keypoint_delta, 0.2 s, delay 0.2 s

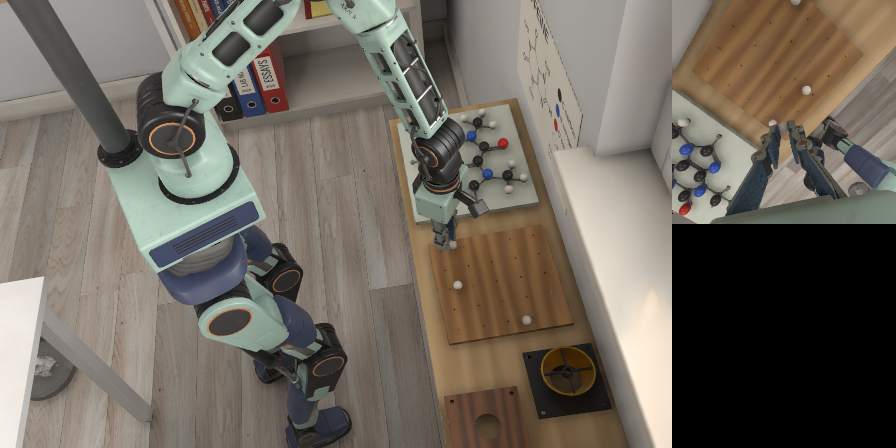R 21 1182 767, 1 100 0, -50 0 -87, 16. Base. Camera 1260, -13 81 57, 99 16 0

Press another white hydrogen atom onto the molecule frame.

R489497595492500487507500514 B500500500
